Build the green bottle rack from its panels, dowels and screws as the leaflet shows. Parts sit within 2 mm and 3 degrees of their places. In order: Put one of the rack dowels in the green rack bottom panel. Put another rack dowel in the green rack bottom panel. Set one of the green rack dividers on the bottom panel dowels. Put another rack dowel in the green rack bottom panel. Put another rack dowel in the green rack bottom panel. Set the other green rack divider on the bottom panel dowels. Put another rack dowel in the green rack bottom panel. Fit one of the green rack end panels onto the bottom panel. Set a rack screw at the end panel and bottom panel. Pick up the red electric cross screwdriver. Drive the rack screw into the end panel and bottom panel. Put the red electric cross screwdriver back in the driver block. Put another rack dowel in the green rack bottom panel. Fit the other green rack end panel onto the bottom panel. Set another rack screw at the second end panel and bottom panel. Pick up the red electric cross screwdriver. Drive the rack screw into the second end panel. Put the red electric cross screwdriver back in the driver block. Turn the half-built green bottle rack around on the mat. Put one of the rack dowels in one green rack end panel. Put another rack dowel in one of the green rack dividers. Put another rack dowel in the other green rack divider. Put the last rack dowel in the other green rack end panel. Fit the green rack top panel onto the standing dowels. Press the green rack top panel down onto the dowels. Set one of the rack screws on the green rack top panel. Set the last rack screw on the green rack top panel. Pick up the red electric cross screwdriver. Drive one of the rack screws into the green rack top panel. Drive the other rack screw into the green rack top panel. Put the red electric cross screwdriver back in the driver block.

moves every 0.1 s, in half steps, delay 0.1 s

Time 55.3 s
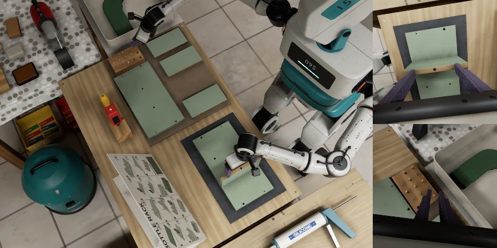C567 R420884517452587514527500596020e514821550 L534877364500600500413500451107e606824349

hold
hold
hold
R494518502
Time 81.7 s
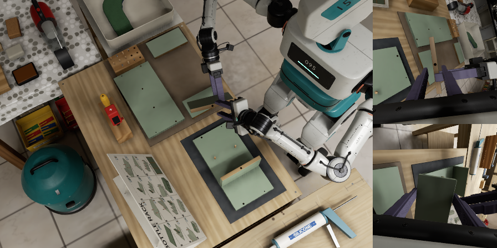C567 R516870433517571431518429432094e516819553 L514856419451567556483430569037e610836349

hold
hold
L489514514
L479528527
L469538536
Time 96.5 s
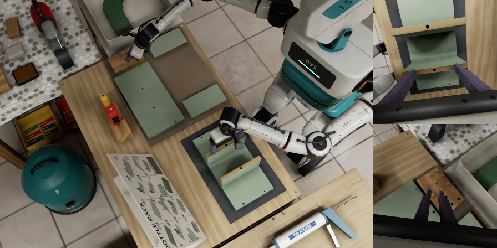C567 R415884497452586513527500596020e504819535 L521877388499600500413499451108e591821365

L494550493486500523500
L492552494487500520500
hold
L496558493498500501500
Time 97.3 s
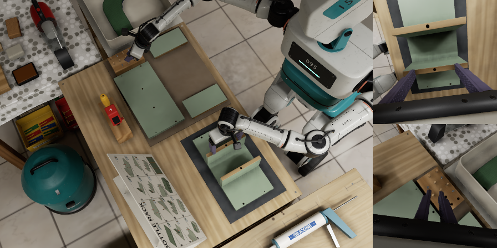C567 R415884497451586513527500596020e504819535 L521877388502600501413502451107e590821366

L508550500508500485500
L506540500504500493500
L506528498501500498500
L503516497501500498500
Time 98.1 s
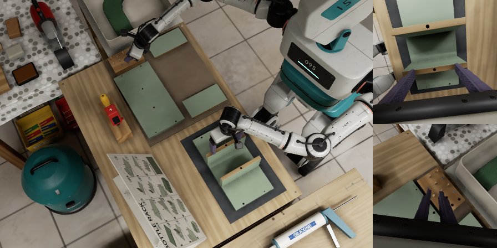C567 R414885497452587513527500596020e504819535 L521877388499600500413499451108e592821364

hold
R494520500
R488536501
R490540501
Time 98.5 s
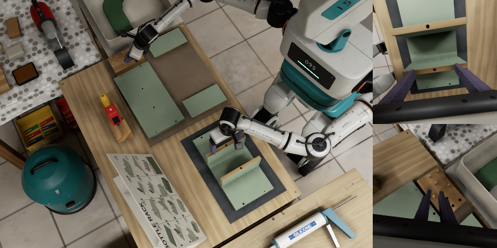C567 R413887497452587513527500596020e504820535 L521877388499600500413500450108e592821364

R496532499
R500520500
hold
hold
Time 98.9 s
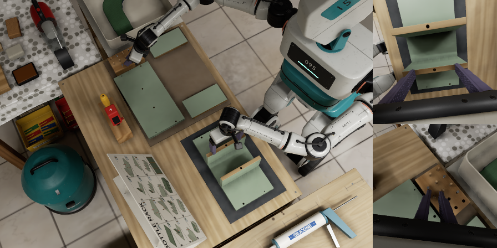C567 R412893497452587513527500596020e504821533 L521877388500600500413500450108e592821364

R498500499500500500480
hold
R499502498
hold
hold
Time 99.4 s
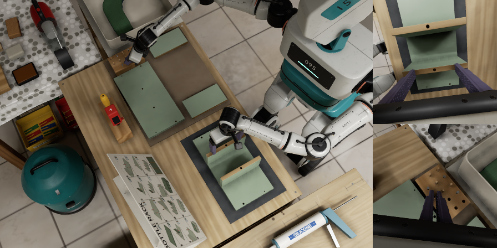C567 R412893497452587513527500596007e503821533 L521877388500600500413500450108e592821364

hold
hold
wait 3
R500478500 L503484495499502502500
R501454498 L509462487497506505500
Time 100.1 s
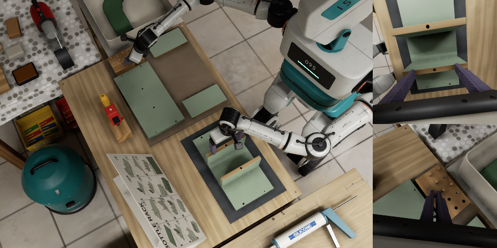C567 R412893497452586513527500596006e503821533 L521877388500600500413500451108e592821364

R512436486500496500500 L534452461493522511500e544476445
R526436467500490500500 L566460433490540515482e581486413
R549454433500480500500 L581466413489548518500e611496402
R572476406500472500500 L584466410489550520465e626500410
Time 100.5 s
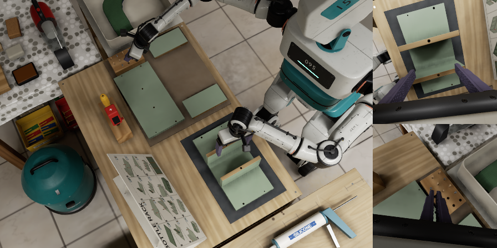C567 R415881494451587511523500597006e504818535 L528869379492600496407491465108e602818353

R581486394500470500500 L584464410489552518500e634500425
R585486391499468498500 L586466412489552518460e639502440
R586484389499466498500 L586466412489552518468e648502456
R586486389500466500500 L586466412489552518476
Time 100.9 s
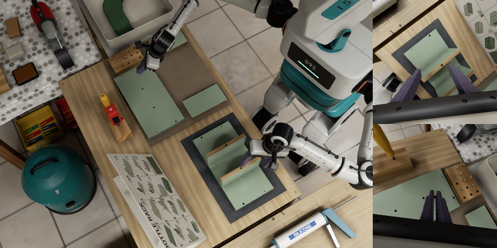C567 R432876472449586500501500600006e505817536 L547861360474596494403474505068e631818336

R585486391500468500500 L586466412489552518500
R584486390499468498500e483488457 L585466414489552518500
R585486391499468498500 L582468419489550518500
R585484391499468498500 L576470425488544516500
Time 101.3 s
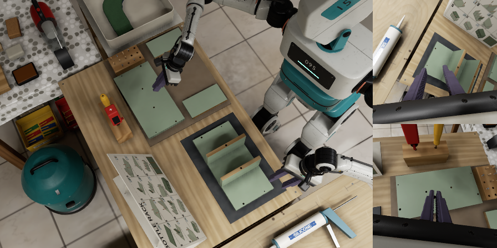C567 R451873447451586488476500597006e502816529 L566854341459591499418463543044e664819334

R585486391499466498500 L558476443491534511500
R585486391500466500500 L537484462494524508500
R587486393500468500500e488486424 L517494480
R587484393500468500500e492484417 L507500494498504501500
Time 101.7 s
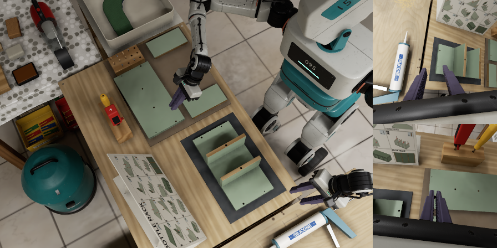C567 R470869424456586476452500588006e498814515 L579848328450586505437459566044e681819338

R585484391500466500500e496486418
R587486393499466498500
R587484393498468499500
R587484393498468499500
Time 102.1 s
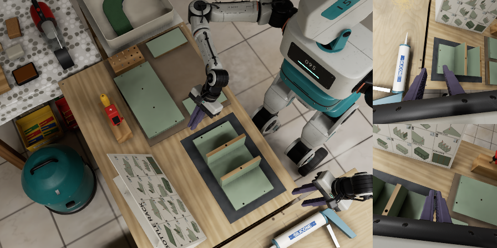C567 R489866400463587467432499573006e497811495 L580848327450586506438459567044e681819338

R587484393498468501500
R587484393498466501500
R589484392500466500500e535490408
R588486395500468500500e544488408
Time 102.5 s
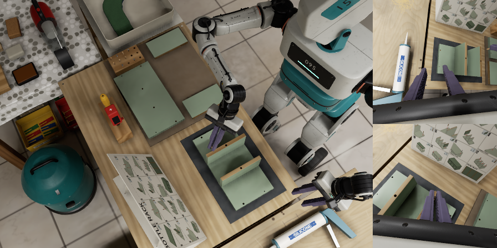C567 R509862376473587458416500554006e502810475 L580848327450586506438460567044e681819338

R588492395498468501500e548496415
R586504397498468499500e553508418
R578534406498470499500e553522426
R565568418498474501500
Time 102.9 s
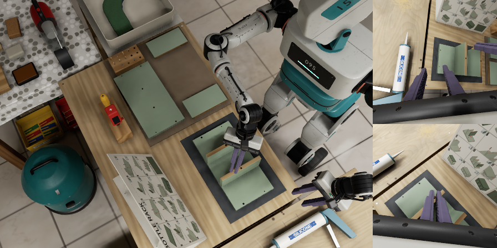C567 R528861353484587454405500532006e513809455 L580848327450586505438460567044e681819338

R543598448498484501500
R518608476498494501500
R503590495
R500562500
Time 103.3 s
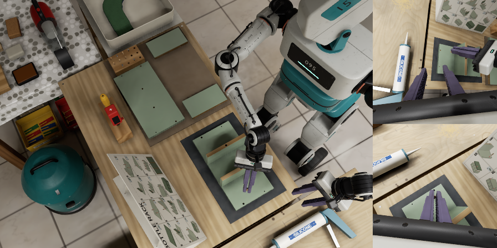C567 R539879341490587451402500519006e521819445 L580848327450586506438459567044e681820338

R498532501
R499512502500500500500
hold
hold
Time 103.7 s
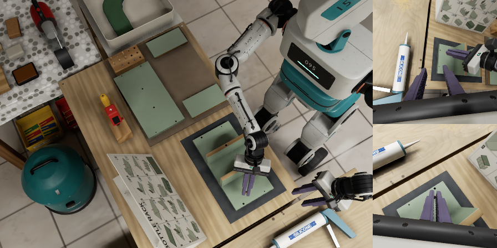C567 R539888341490587451402500519006e521824445 L580848327450586506438459567044e681820338

hold
hold
R498498499
L498500499
R498500499
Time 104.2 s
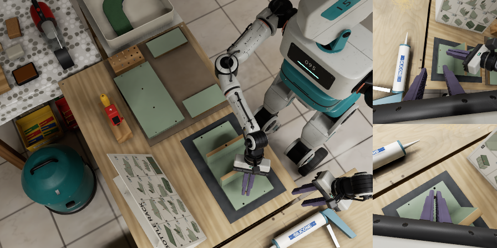C567 R539888341490587451402500519006e521824445 L580848327450586506438459567044e681820338

hold
hold
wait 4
R499506484
R496514466
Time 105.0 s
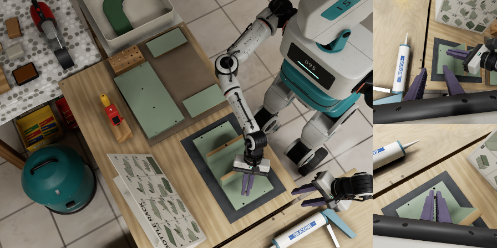C567 R538888341490587451402500519006e521824445 L579848327450586506438459567044e681820338

R496522459
R496526464498500501500
R496522478
R498516492
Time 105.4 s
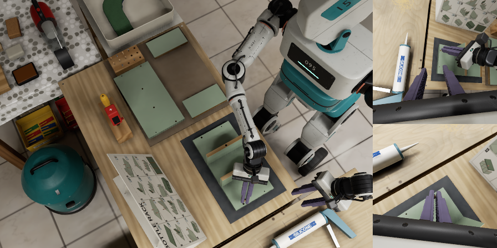C567 R538892333491587451402500519006e528827439 L580848327450586506438460567044e681820338

R499518498
R500518500
R500512500
R502508499502498499500
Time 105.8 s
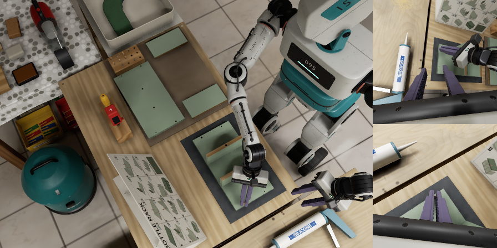C567 R537896332490586450402500519006e530829439 L579848327450586506438459567044e681820338

hold
hold
R502516499
R501524498502500499500
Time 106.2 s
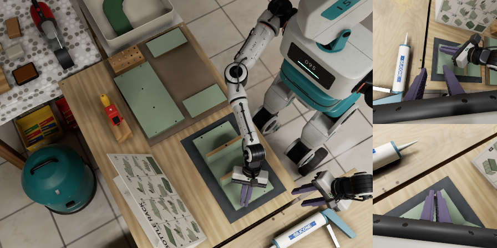C567 R537896332490586451402500519006e530829438 L579848327450586506438459567044e681820338

R501528498
R501532496504500499500 L499502498
R501532496
R501526498
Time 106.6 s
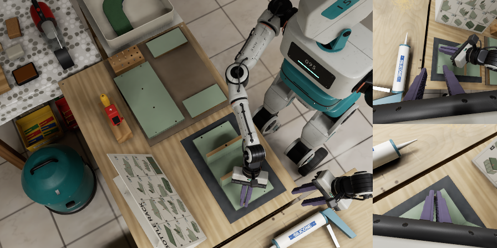C567 R537897332490587451402499519006e531830438 L580848328450586505438460567044e681820338

R502512499499500498500
R502500501498500499511
R502498501
R502498501
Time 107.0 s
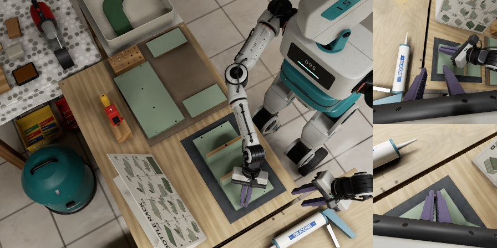C567 R537898332490586451402500519006e530830438 L580848327450586506438459567044e681820338

hold
hold
hold
R500478500e496480501
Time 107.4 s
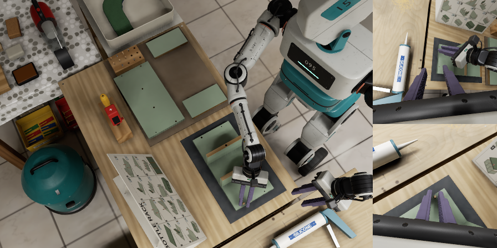C567 R537897332490586451402500519017e530830439 L580848327450586506438459567044e681820338

R500452500
R498420501
R501400502
R497386509502502499500
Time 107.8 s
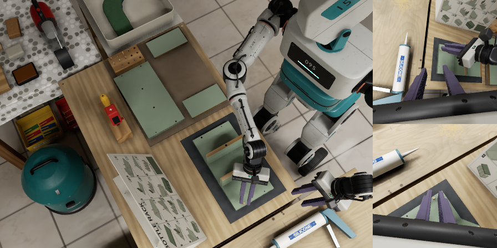C567 R537884332490586450402500519017e529824439 L580848327450586506438459567044e681819338

R492388523503506497511
R478412559507512496500e464446532
R467444593510518493527e442456557
R459478614512524490500
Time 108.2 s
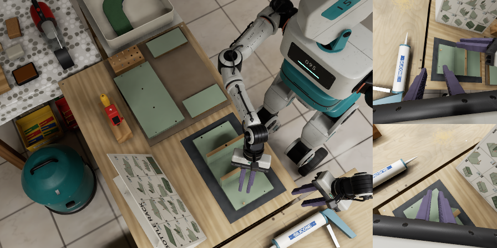C567 R534863341489588454403501525017e524812443 L580848327450586506438459567044e681819338

R459500621514526490537
R459512623516526489500
R459518623516526489515
R458522625516526489500e454502585
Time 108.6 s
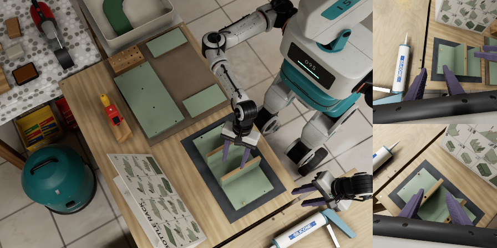C567 R525862367488593464410505544070e509809459 L580848327450586506438459567044e681819338

R458522625516526489516e461498587
R459520623516526489500
R459520623517526489515
R460520625517526489500
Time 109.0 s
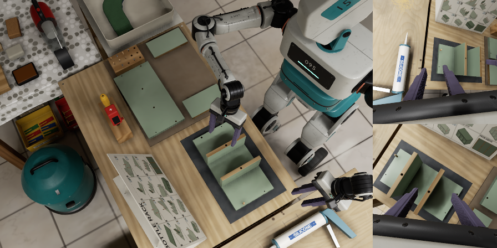C567 R516866394489597476421506561102e500810479 L580848327450586506438459567044e681820338

R460520625516526489500
R461526622516526489500
R463536620516526489500e498514590
R463548615514526492500e504512591
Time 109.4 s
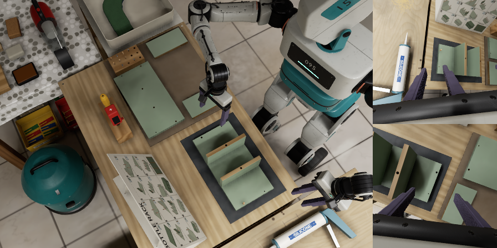C567 R507870421494599488434505575106e497813499 L580848327450586506438459567044e681819338

R467560606514524492500
R472574588512518492500
R479580569508514493500
R486566546505510496500
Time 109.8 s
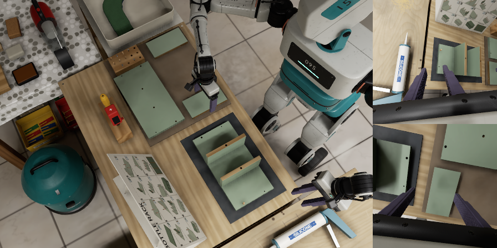C567 R500885442499600498448501585106e498817517 L580848327450586506438459567044e681819338

R491544528504506499500
R495522512
hold
hold
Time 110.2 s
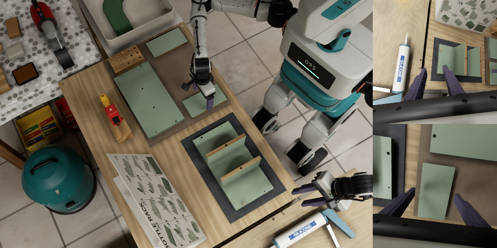C567 R499893448500600500451500587106e500821523 L580848327450586506438459567044e681819338

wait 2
R500516500
R498530501
R498538501
R500536500
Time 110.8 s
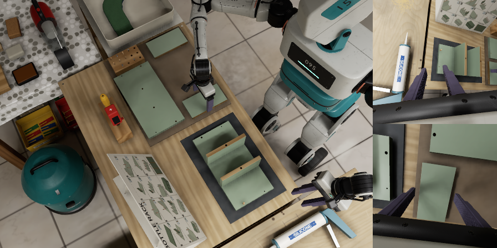C567 R498896448500600500451500587106e500822522 L580848327450586506438459567044e681819338

R500530500
R498524501
R500514500
hold
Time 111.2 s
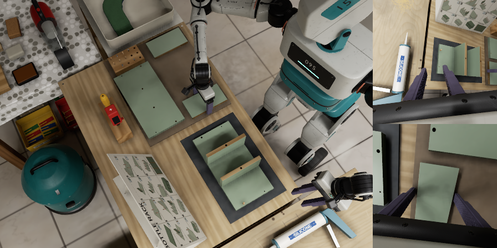C567 R498903447500600500451500587106e500825522 L580848327450586506438459567044e681819338

hold
R500498500500500500460
R498498501500500500460
R498500501500500500460
